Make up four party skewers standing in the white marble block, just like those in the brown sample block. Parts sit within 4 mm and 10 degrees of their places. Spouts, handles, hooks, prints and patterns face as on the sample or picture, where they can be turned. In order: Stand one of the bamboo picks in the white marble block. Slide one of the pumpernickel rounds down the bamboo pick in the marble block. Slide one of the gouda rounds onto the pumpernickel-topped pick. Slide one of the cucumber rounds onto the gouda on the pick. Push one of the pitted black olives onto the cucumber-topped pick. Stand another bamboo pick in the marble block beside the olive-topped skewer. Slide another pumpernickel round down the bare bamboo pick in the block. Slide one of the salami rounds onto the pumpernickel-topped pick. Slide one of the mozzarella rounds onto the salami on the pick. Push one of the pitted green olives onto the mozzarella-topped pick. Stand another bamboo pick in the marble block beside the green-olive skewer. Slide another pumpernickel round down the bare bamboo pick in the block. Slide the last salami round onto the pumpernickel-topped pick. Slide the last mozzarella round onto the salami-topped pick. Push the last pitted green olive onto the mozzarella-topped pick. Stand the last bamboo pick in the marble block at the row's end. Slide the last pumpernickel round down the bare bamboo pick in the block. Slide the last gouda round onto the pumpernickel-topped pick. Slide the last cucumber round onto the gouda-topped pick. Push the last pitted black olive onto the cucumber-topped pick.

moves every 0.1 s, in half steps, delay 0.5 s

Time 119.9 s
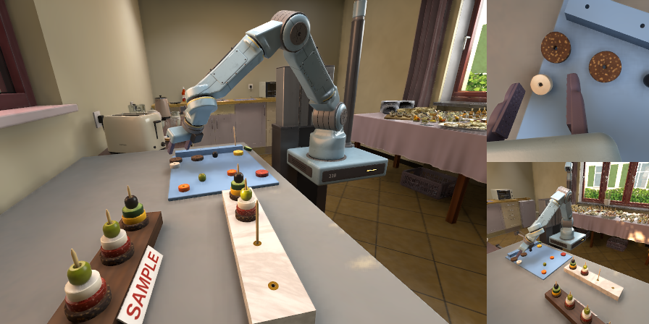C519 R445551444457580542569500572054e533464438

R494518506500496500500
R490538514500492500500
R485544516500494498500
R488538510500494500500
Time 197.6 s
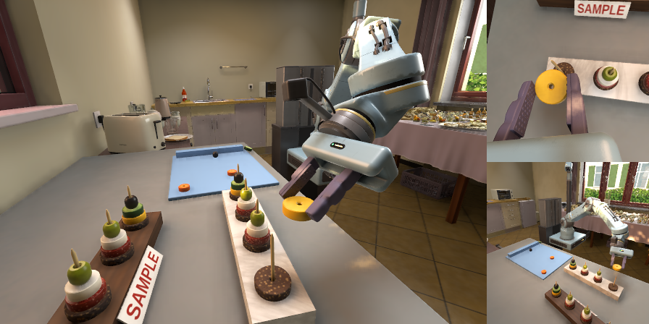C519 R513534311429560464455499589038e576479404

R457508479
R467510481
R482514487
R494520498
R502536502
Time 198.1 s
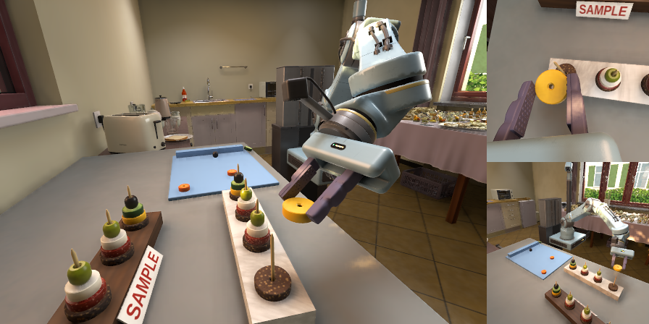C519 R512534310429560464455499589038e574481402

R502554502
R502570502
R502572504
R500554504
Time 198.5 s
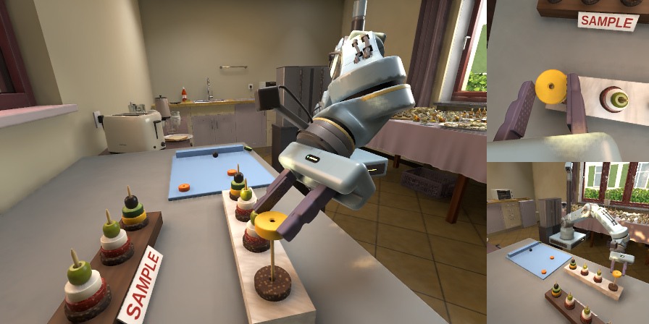C519 R504537306429560464455499589038e568489400

R500532502
hold
R500506500500500500510
R500502500500500500508
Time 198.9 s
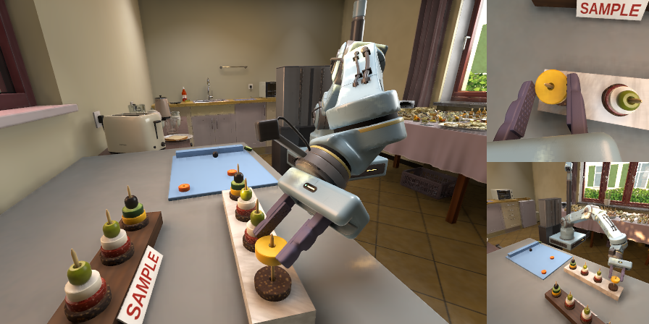C519 R505547306429560464454500589038e569492398

hold
hold
hold
hold
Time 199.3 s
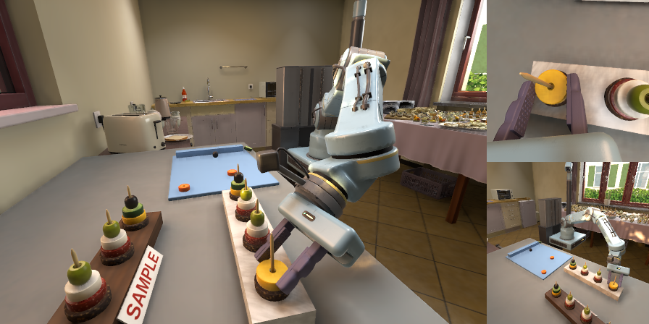C519 R505554307429560464454499589038e570495396

hold
hold
hold
R512490508
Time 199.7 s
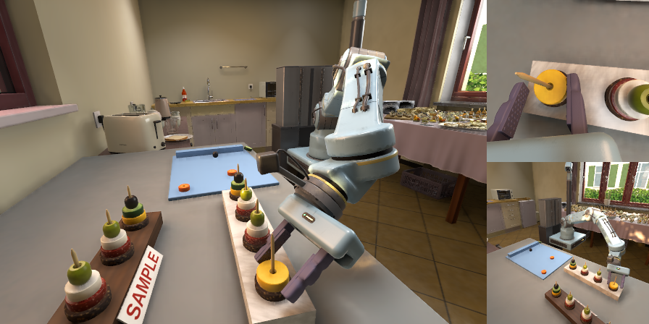C519 R505555307429560464454499589048e570495396

R525480519
R545466529500502500500
R555462538502504500495
R550466556502512498500
R534478573502522498500
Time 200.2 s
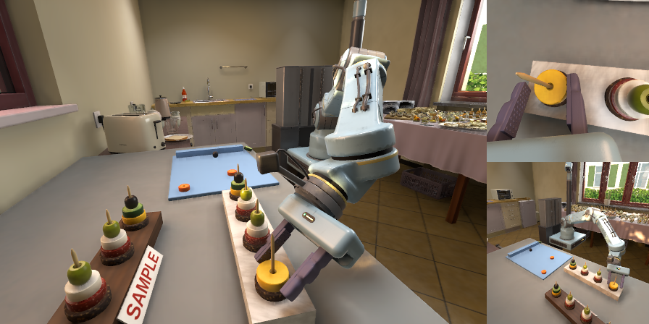C519 R505554307429560464454499589046e570495396

R517488579502530498500
R510496576504534496500
R500500570504536496500
R496502566502536496500
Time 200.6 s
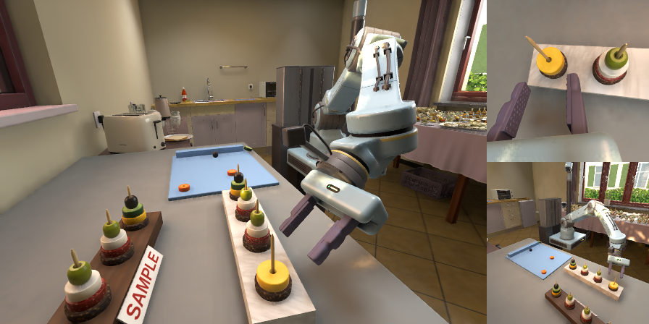C519 R515547314428560466456499590044e578484400

R498504562502536496500
R496504562502536498500
R494502562502536498500
R494504562500534496500
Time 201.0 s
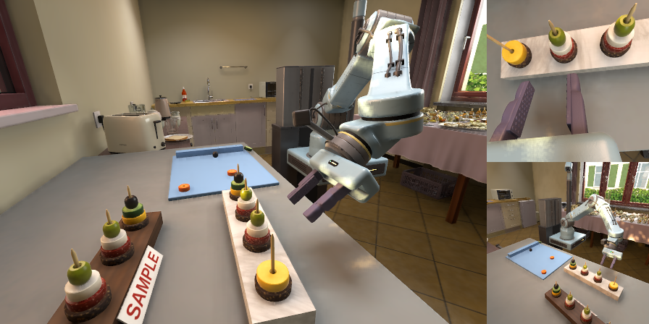C519 R518545331424562483478499597041e586475405

R494504562500534496500
R494504564500536498500
R494504562500536498500
R494504560500534498500
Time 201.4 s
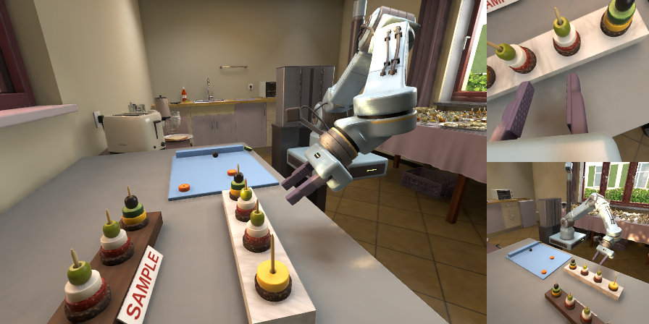C519 R517545344423564504504498600041e588473407

R492504562498534498500
R494504562498534498500
R494504564498536498500
R494504562496536500500
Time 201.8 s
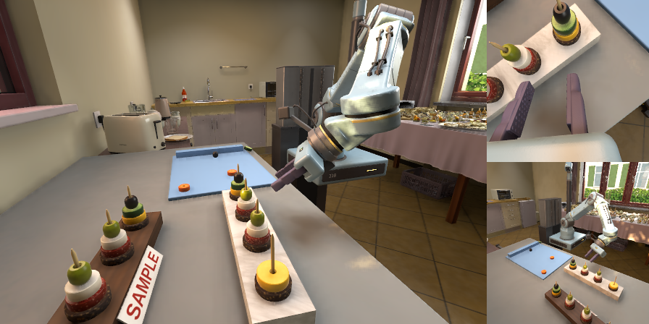C519 R516546358428566524530499595041e588472408

R494504562496534500500
R494504562496534500500
R494506562496534500500
R496506562496534500500
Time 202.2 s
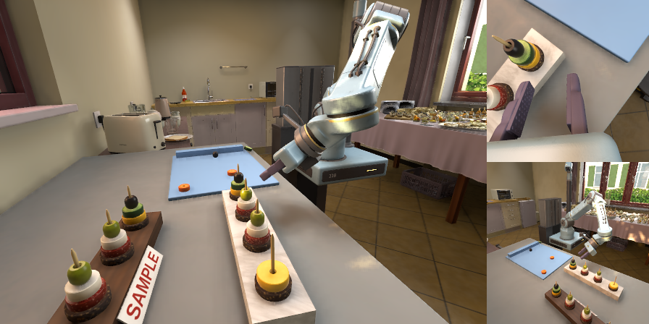C519 R515547372438567540554499584041e586470409

R494504562496534500500
R494504562496536500500
R496504560496534502500
R494504560494534502500
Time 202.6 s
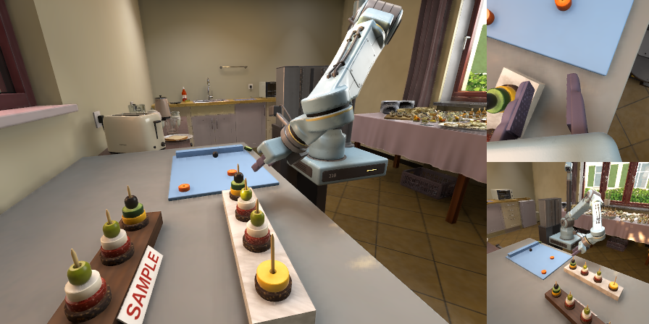C519 R513548386450569552574502567041e583468411

R494504562494534502500
R494504562494534502500
R496504560494534504500
R494504560494534504500
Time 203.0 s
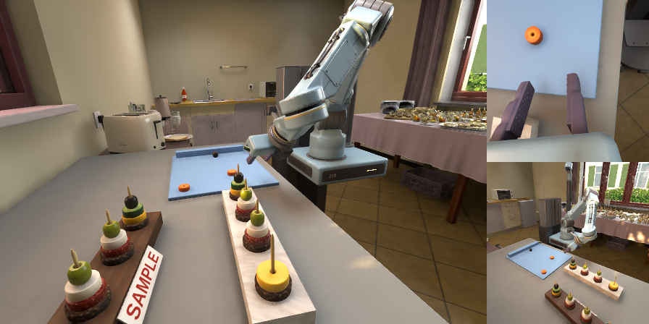C519 R512549399465571561589504545041e579466414

R496504560494534504500
R496504560494534504500
R494504562492532504500
R494504560492532506500
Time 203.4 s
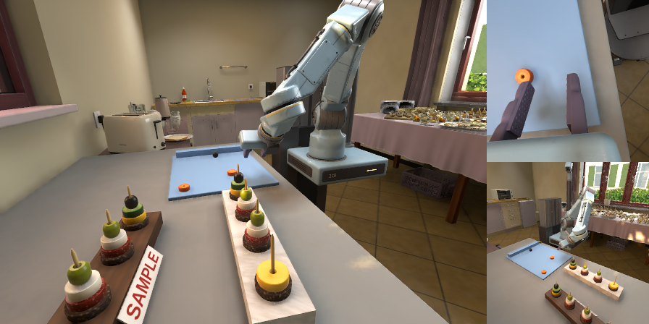C519 R511550413481574565598508520041e574463417

R496504560494534506500e483490515
R496504560494534506500e481492515
R496504560494532506500e479490519
R494504560492534508500
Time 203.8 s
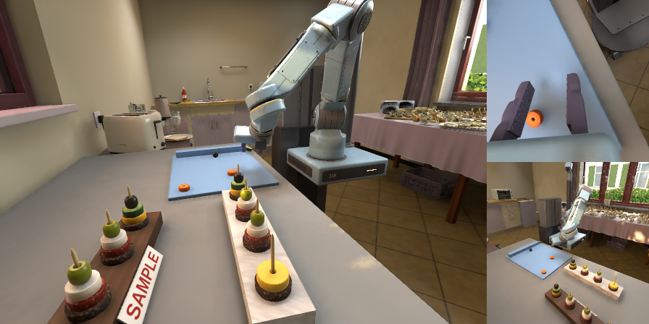C519 R510551426495577564599512494041e570460421

R494504558492534508500
R496504562494532508500
R494504568494532508500
R494506576494532508500
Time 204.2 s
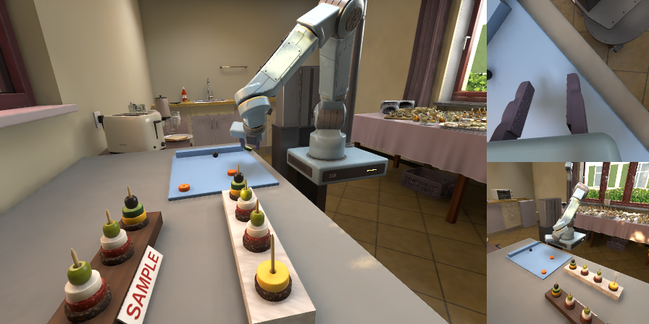C519 R508552440507580559594515468041e565457425

R491506586496526506500
R491506586496518506500
R494504554498510504500
hold
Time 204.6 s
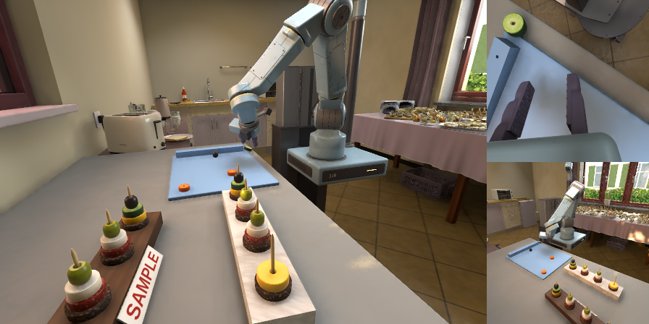C519 R507553454516584551582518445041e560455430

hold
hold
R497500516
R497502530
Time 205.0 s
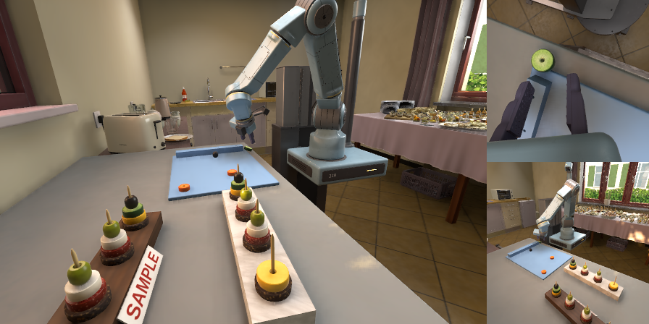C519 R506554472521587544570519431041e553453438

R497502524
hold
hold
R504518506500498500500
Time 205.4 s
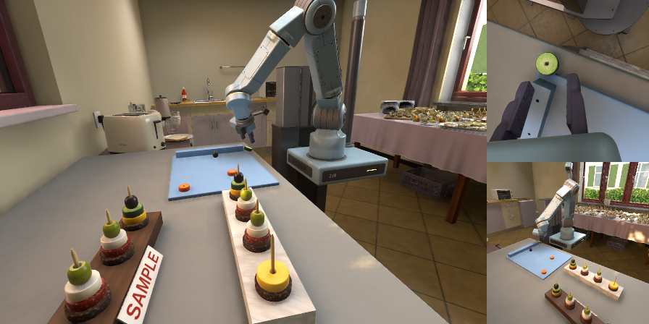C519 R505554472521587545570519431041e552453438

R506538512502496502500
R506544514502494502500
R504538514502496500500
R500524514
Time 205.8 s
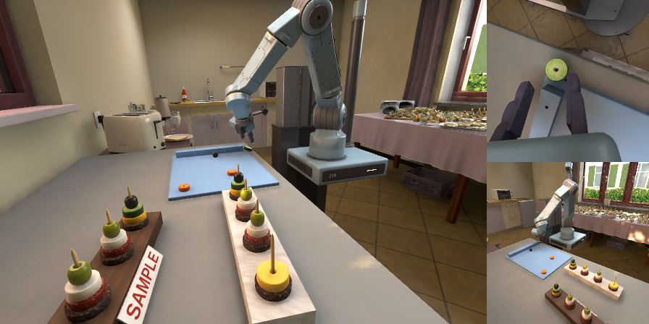C519 R505554476521587545569519431041e551452440

R496510508
R496502504
R498500502
hold
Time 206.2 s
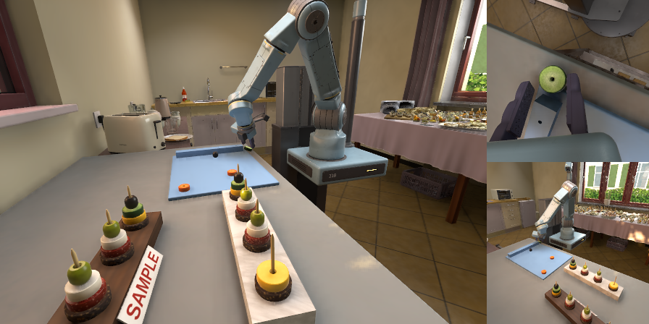C519 R506562479519587546572520433041e547455438

hold
R500500500500498500489
hold
hold
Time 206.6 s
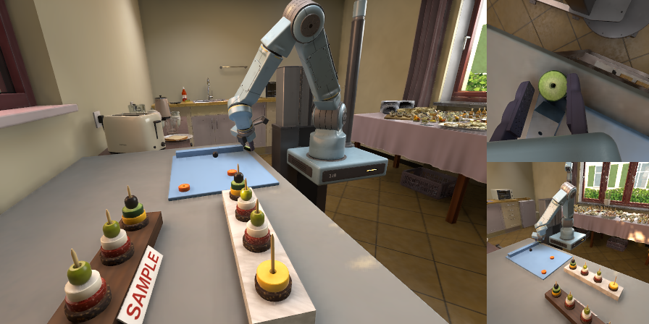C519 R505564481519586547572520433041e544458437

hold
R500500500500500500495
hold
hold
R498484496
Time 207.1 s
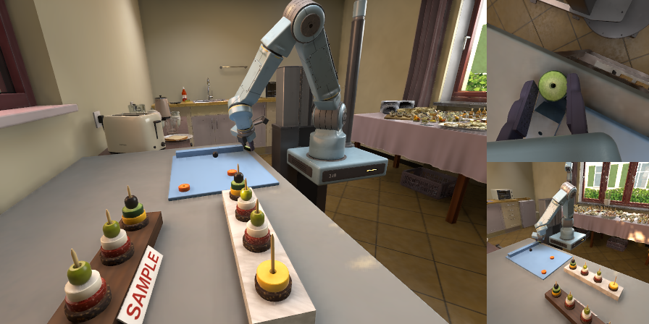C519 R505564481518586547572521434033e545458437

R496466490e524484503
R493442474500496500500e542476505
R491426456502492498500
R494430442504484494500
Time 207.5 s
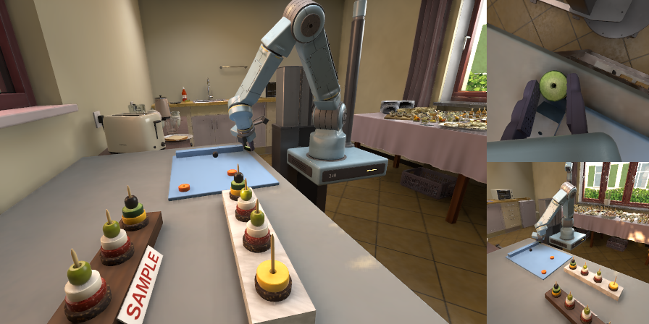C519 R505564481518586547572521434032e545458437

R496442430506474492500
R498458428506470492500
R500470432506468492500
R500482436506466492500
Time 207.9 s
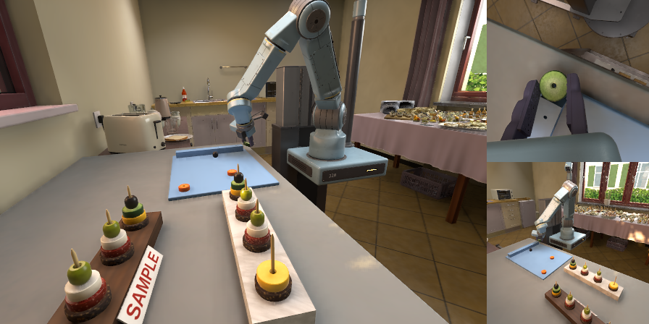C519 R505557478518586547573520435032e550454438

R500488434508466492500
R502490436508468492500
R502492434506468492500
R502496436504468494500
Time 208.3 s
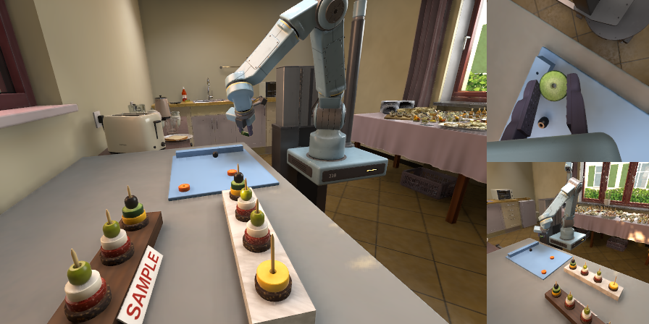C519 R504544463513584553584519449032e561450438

R502498436506466494500
R502496436506466494500
R504496434506466496500
R502498434506466496500
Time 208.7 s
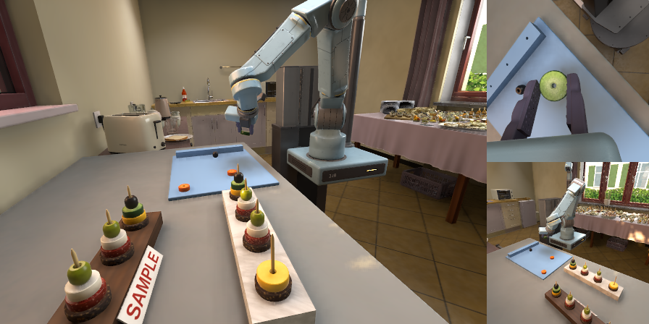C519 R504540449504580560595516473032e566451434

R502498434506468496500e521516475
R502498434506468496500
R504498434506466496500
R504498434504466496500
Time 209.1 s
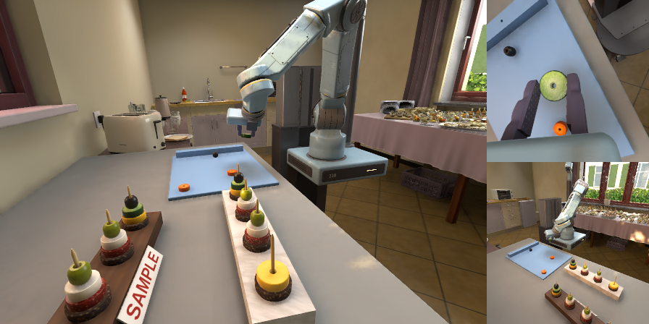C519 R505539434492577563599512498032e570453430

R502496436504466498500
R502496434504466498500
R502498434504466498500
R504498434504466498500
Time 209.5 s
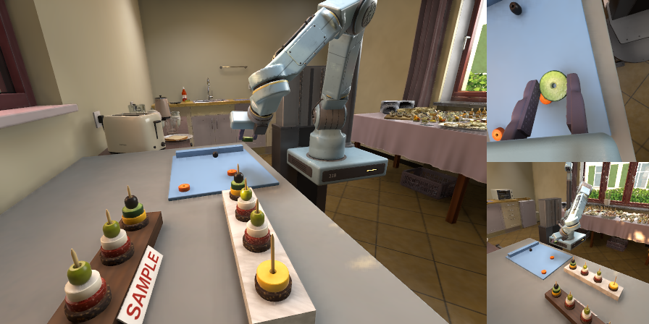C519 R505539420478574563597509523032e574456424

R504496434504466498500
R504498434504466498500
R502498434504466500500
R504498434502466500500
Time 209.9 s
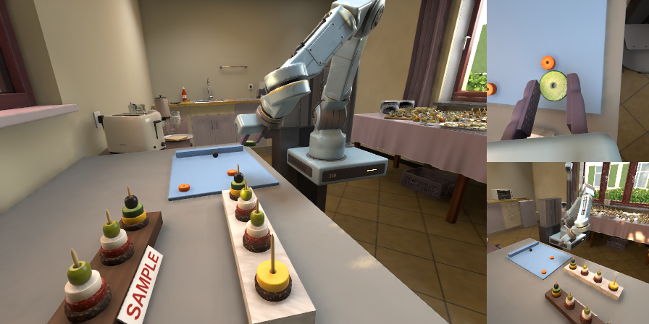C519 R506538405464573558587505548032e577458421

R504498434502466500500
R502496434502466500500
R504496434502466500500
R504496434502466500500
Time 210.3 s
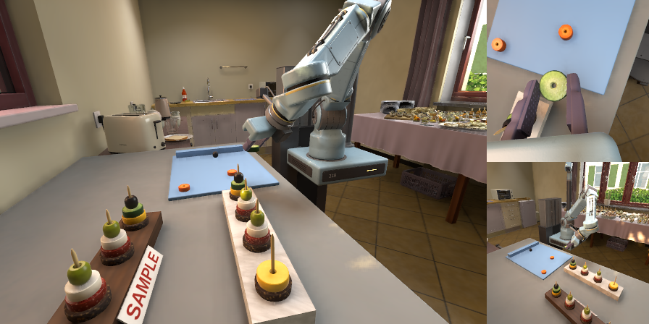C519 R507537390451571550572501569032e580461418

R504498432500466500500
R502498434500466502500
R504496434500466502500
R506498432500466500500
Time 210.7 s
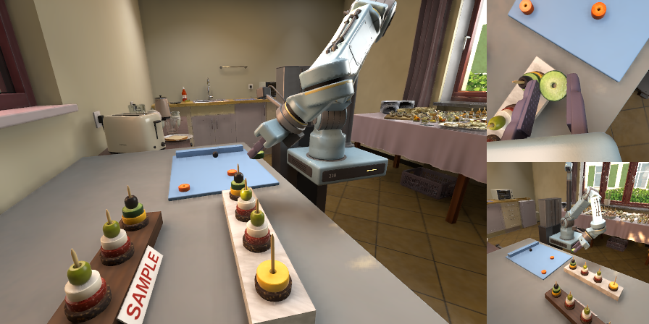C519 R508537376439570537552499586032e581463415

R504498432500464500500
R502498434500464502500
R504496434498466502500
R506496432498466502500
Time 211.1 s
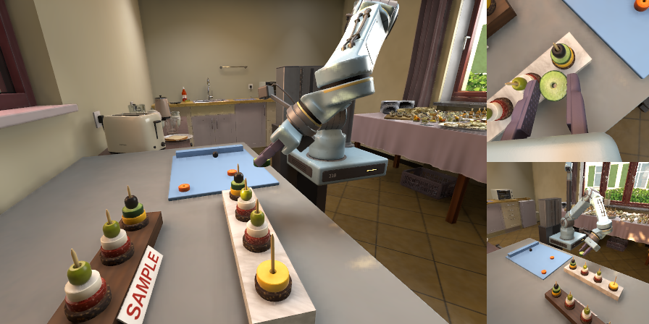C519 R509536361431569521528498596032e582465413

R504496432498466502500
R504498426496466502500
R507498416496468502500
R507496408498474502500
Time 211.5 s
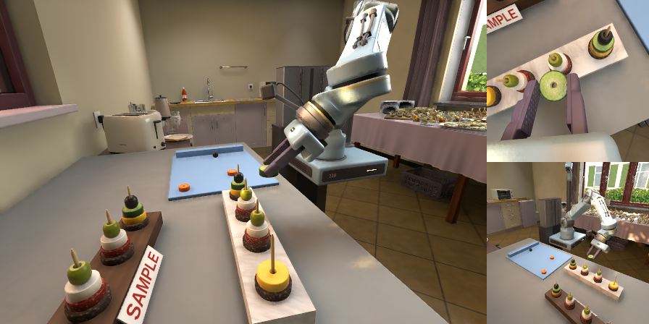C519 R510536346428569503502498600032e581468411

R507496408498480500500
R504498428498488500500
R503498454
R503498478
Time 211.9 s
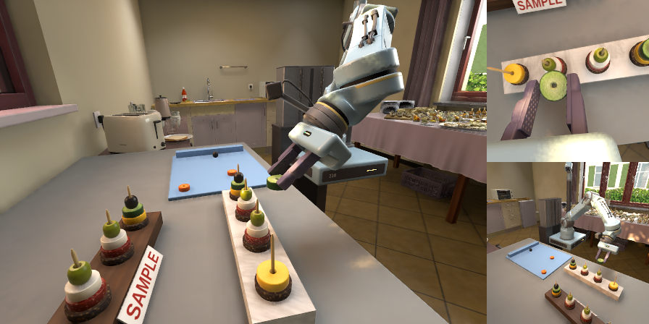C519 R511535331428568483476499597032e578471409

hold
hold
hold
R482502491
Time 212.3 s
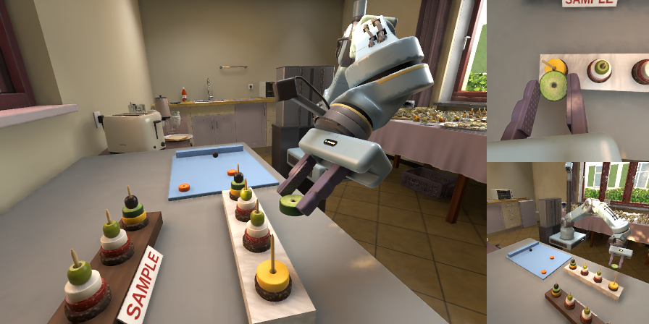C519 R513534312431567472462500592032e573482402

R465502483
R461508483
R468508487
R484514491
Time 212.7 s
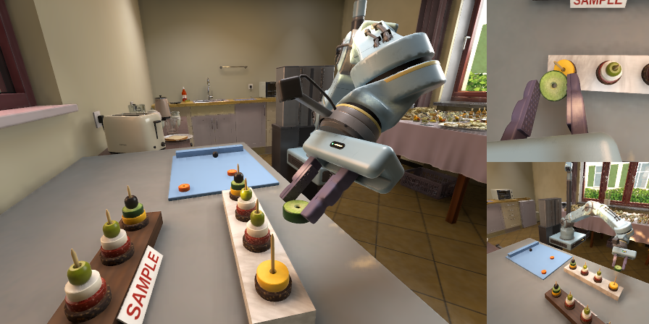C519 R513534309431567471461500592032e572485401

R494522496
R502532500
R502544504
R502556504
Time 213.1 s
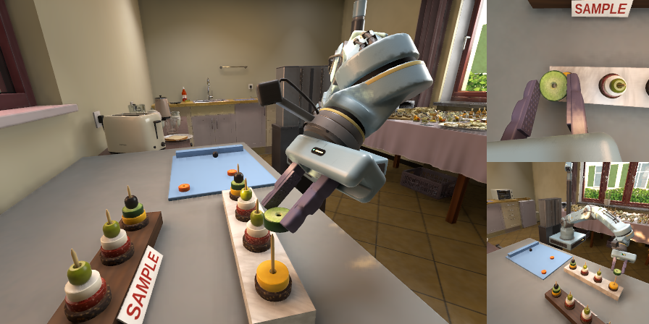C519 R507535306431567472461500592032e568491398

R502558504
R500544504
R500524502
R500512502
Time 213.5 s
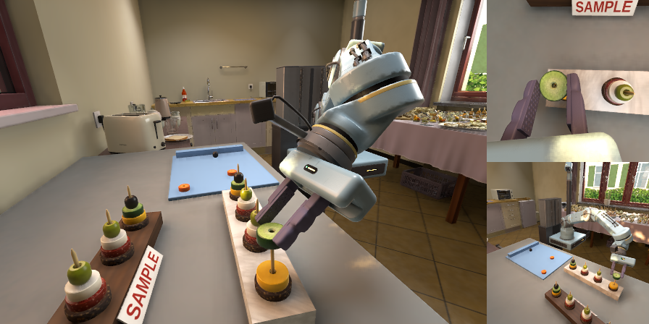C519 R505541306431567471461500592032e566495397

R500506500502500500510
R500502500500500500509
hold
R500498500500500500500
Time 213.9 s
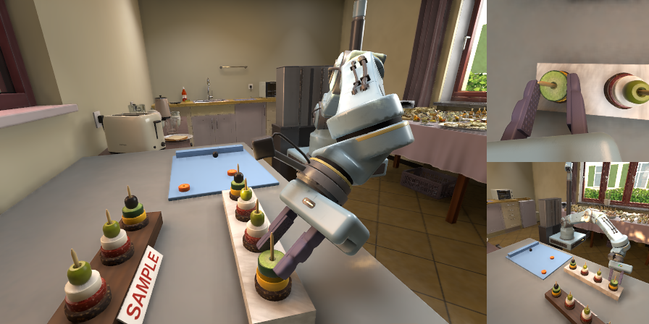C519 R505550306431567471461500592032e567497396

hold
hold
hold
R512492508
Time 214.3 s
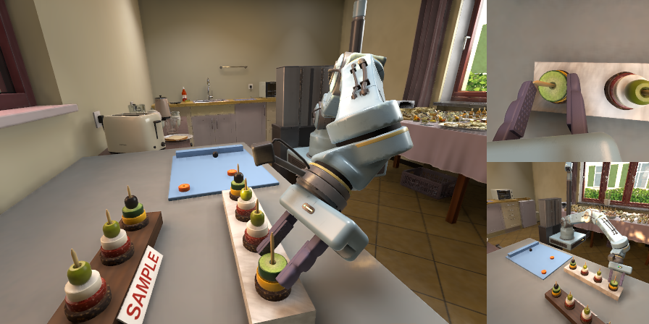C519 R505552306431567471461500592041e567498396

R524482515
R543468521
R555464532500502500500
R550464550500506500500
R532474565500512500488
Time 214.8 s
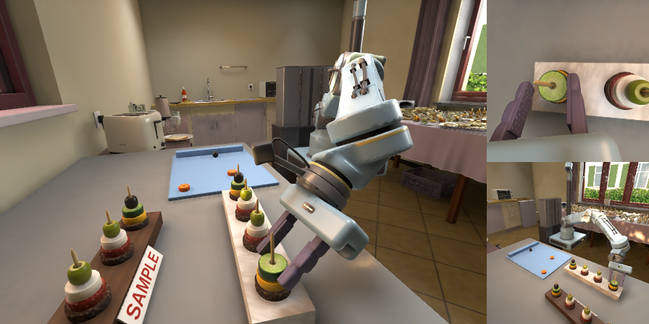C519 R505551306431567471461499592041e567498396

R507488580500518500500
R495496594500522502500
R485500600500526502500
R481504595500528502500
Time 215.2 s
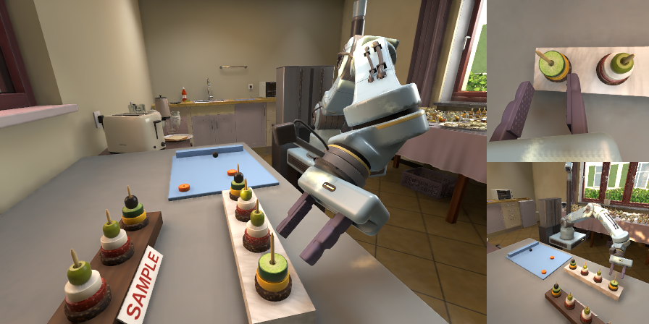C519 R514546311431567472462500592041e575486400

R477508595502530502500
R473508595502530502500
R473508593500530502500
R473508593500528502500
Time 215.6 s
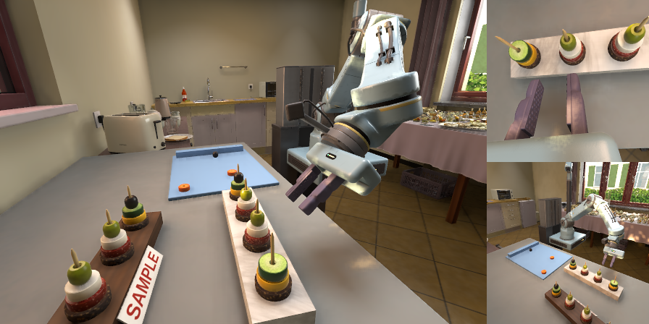C519 R517542329428566480473500596029e583473407

R473508593502528502500
R473508595502530500500
R473508593500530500500e500490508
R473508593500528502500
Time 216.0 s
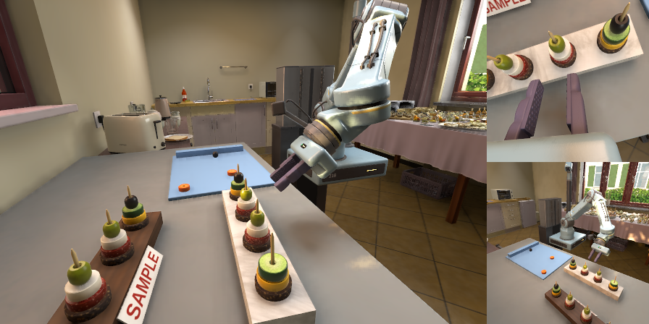C519 R512543349424565495494500600029e586467412

R475508591502528502500
R473508593502528502500
R473508593502528502500
R475508591502528502500
